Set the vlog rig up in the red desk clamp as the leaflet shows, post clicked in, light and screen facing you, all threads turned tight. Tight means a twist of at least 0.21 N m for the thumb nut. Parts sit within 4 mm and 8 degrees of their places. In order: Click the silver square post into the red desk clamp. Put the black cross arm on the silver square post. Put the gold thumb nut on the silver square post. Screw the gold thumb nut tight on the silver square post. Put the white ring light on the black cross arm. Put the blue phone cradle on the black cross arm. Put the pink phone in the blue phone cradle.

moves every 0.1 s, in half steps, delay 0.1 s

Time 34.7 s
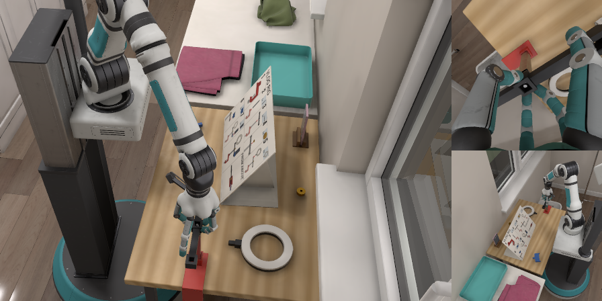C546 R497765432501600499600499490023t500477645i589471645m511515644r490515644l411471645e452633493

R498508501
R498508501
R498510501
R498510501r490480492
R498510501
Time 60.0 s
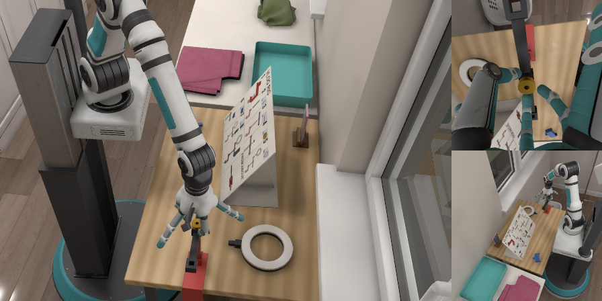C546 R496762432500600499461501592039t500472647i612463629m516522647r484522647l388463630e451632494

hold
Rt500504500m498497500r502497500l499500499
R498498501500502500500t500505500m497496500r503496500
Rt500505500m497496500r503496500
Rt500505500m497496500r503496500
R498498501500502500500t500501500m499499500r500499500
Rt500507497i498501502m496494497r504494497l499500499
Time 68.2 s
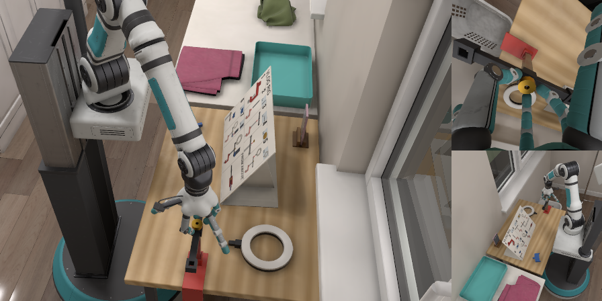C546 R496762432500600500535500594035t500474646i612464630m515520646r485521646l388463629e451632494

R498498501500394500500
R498498501500402500500
R498498501500438500500
hold
hold
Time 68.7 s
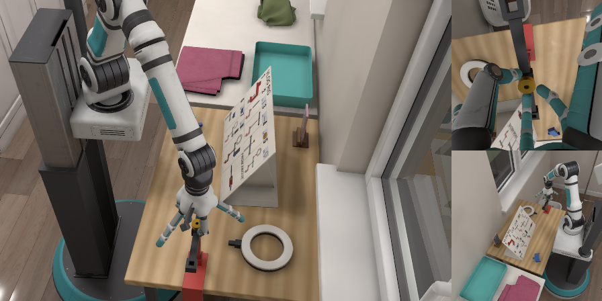C546 R496762432500600500462500592035t500474646i612464630m515520646r485521646l388463629e451632494

hold
R500498500500500500500
Rt500501500r500499500
R500500503t500505500m498497500r502497500
hold
Rt500505500r503497500
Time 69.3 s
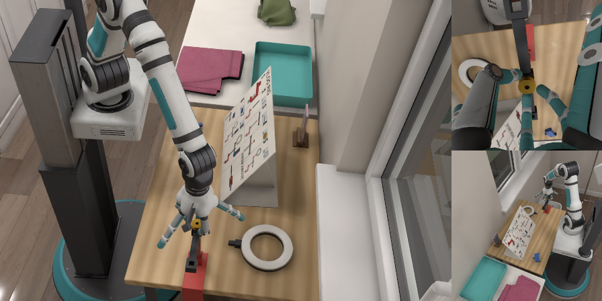C546 R496762432500600500461500592034t500475646i612464630m515520646r485520646l388463629e451632494

Rt500503500m498497500r503497500
R498500501500502500500t500505498m498497499r502497499
R498500501500510500500t500515491i498501502m492489493r507489493l504501503
R498500501500544500500t500524484i495502505m487483487r512483487l506502505
R498498501500582500500i494502505l506502505
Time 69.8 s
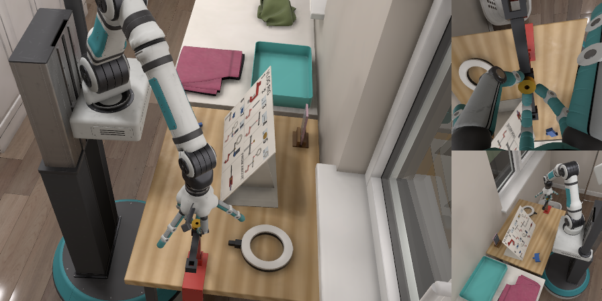C546 R496762432500600500463500593025t500480646i612464630m513517646r488517646l388463630e451632494

R498496501499602498500t500523485i493502505m488482488l506502505
R498496501499606498500t500524484i493502505m488481487r512483488l506502505
R498496501500606500500t500524483i496501503m488480486r512482487l506502504
R498496501500606500500l506502504
R498496501500606500500l506502504
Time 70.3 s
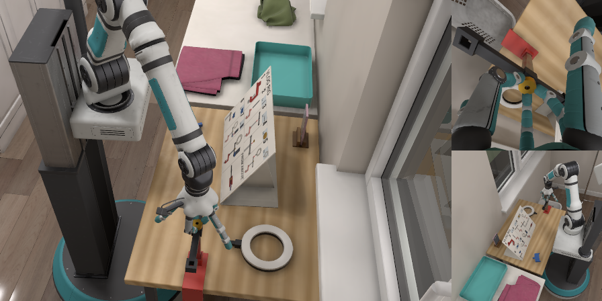C546 R496763432500600500548500588023t500481645i599468641m511517645r489516645l397466637e451632494

R500496503500606500500i501500499l506502504
R500496503500604500500l506502504
R500496503500604500500l507502504
R500496503499606498500i503499498l507502503
R500496503499606498500
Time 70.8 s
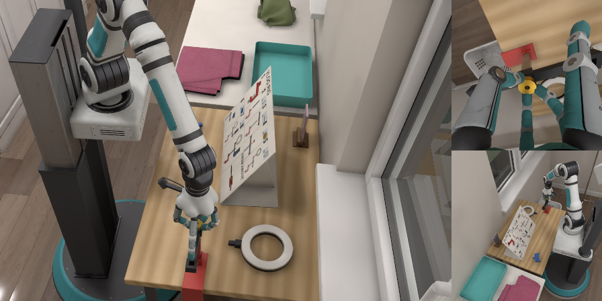C546 R496763432500600500599500510023t500481645i596469643m512517645r489516645l406469643e451632493

R500496503500606500500
R500496503502606499500
R501496502502606499500
R500496500500606500500
R501496502500606500500
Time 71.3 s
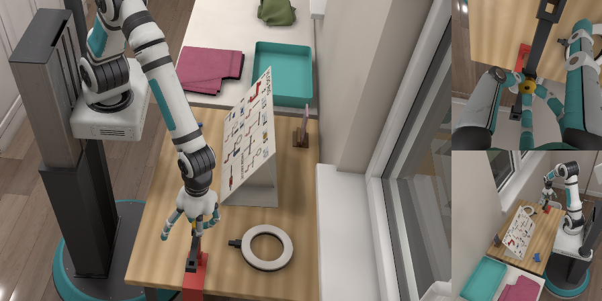C546 R496763432500600500564500423023t500481645i598468642m511517645r489516645l411471645e451632493

R501496502499604498500
R500496500499604498500
R500496500500606500500
R500496500500606500500
R500496500500606500500t500524484m489479486
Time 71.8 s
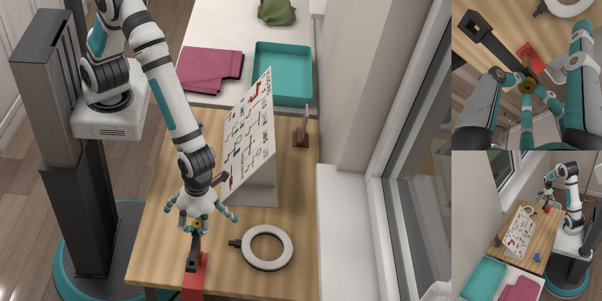C546 R496763432500600500463500407023t500481645i598468642m511517645r489516645l411471645e451632494

R500496500500606500500
R500496500500606500500
R500496500500606500500
R500496500499606498500
R499496498499606498500
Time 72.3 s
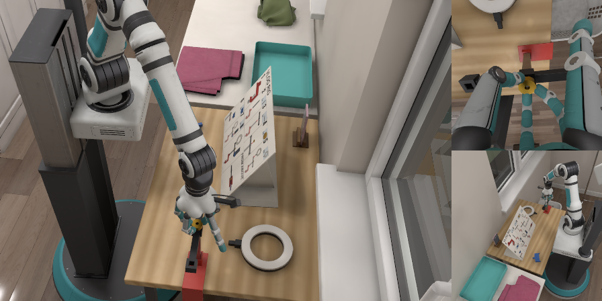C546 R496763432500600500402500479023t500481645i598468642m512517645r489516645l411471645e451632493

R497496500500606500500
R498498501500604500500
R498498501500598500500
R497496500500562500500
R497496500500524500500
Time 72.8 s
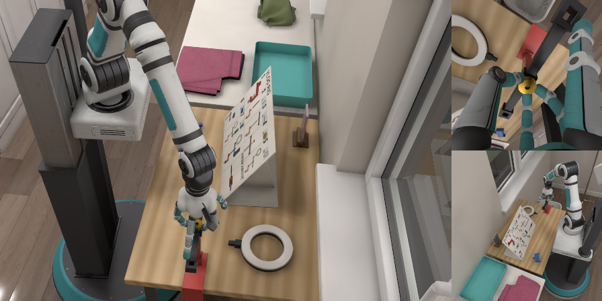C546 R496763432500600500420500560023t500481645i598468642m512517645r490516645l411471645e451632493

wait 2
Rt500519489i501499499m491484490r508486491
Rt500507497i501500500m497494497r503495497
R498496501500500500500t500499500m501500500r500501500
R498498501500494500500
R498498501500458500500t500500499m500501500r500501500
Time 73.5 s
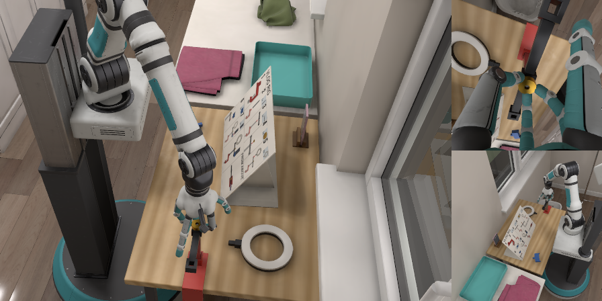C546 R496763432500600500427500568025t500480646i597469642m513517646r489517645l411471645e451632493

R498498501500418500500t500500499i499500501m500500499
R498498501500398500500t500498500i501499500m501501500r499502500l497499499
R498500501500394500500i501499499
R498500501500394500500m501501500r499501499
R498498501500394500500t500499500i503499498l496499498
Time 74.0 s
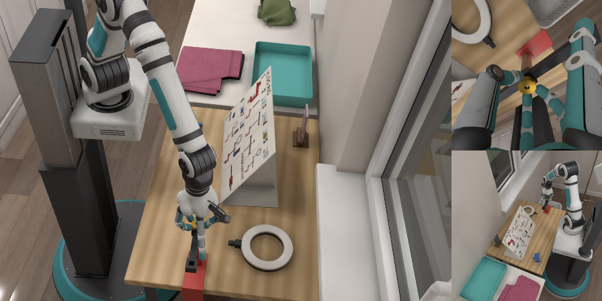C546 R496763432500600500400500505030t500478645i598468641m513519645r487519646l409470644e451632493

R498498501500394500500t500498500i505499496m501501500r499501500l488496493
R498498501500394500500t500498501i510497493m501501501r498501501l487496492
R498498501500394500500t500498501m501501501l487496491
R498498501500394500500i513496490m501501501r499501501l490497492
R498498501500394500500t500499500i508497493r499501501l492498494
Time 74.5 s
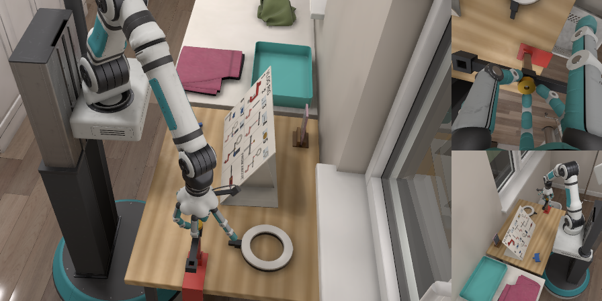C546 R496763432500600500440500420034t500475646i602467638m515520646r486520646l396466636e451632494

R498500501500394500500i507498494l494498495
R498500501500394500500i504499496
R498498501500394500500
R498498501500394500500i503499497l498500498
R498498501500394500500i502499498l497499497
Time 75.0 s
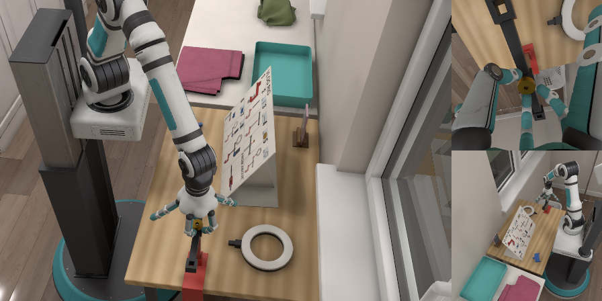C546 R496763432500600500542500409035t500474646i611464631m515521646r485521646l389464631e451632494

R498498501500394500500
R498498501500396500500
R498498501500396500500
R498500501500394500500
R500500500500394500500
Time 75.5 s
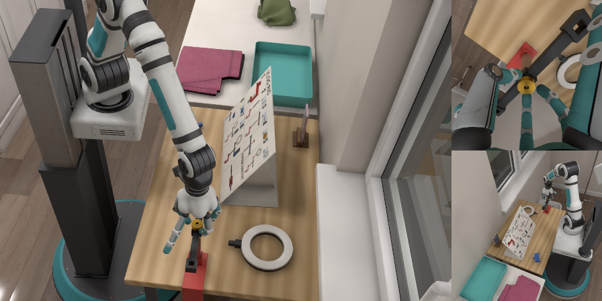C546 R496763432500600500599500484035t500474646i613464629m515521646r485521646l388463630e451632493

R500498500500394500500
R498498501498394501500
R498498501497394500500
R498498501500394500500
R498498501500394500500
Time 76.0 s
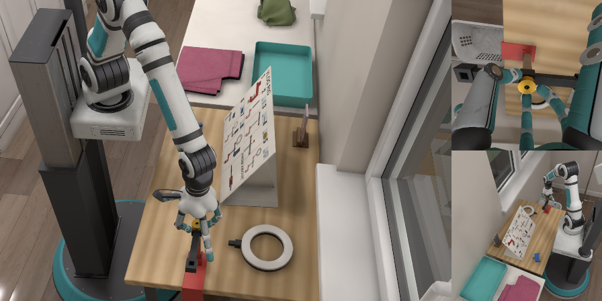C546 R496763432500600500568500573035t500474646i613463629m515521646r485521646l388463630e451632493

R498498501500394500500
R498498501500394500500
R498498501500394500500
R498498501500402500500
R498498501500438500500
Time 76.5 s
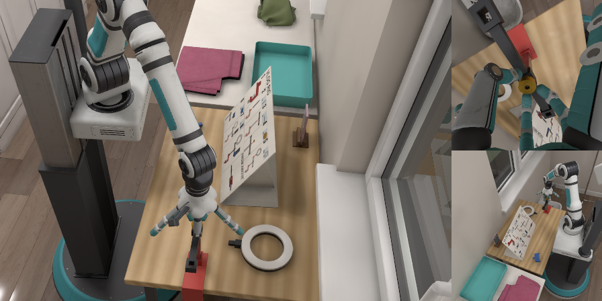C546 R496763432500600500487500599035t500474646i613463629m515521646r485521646l388463630e451632493

hold
hold
R498500501499500498500
hold
R498498501
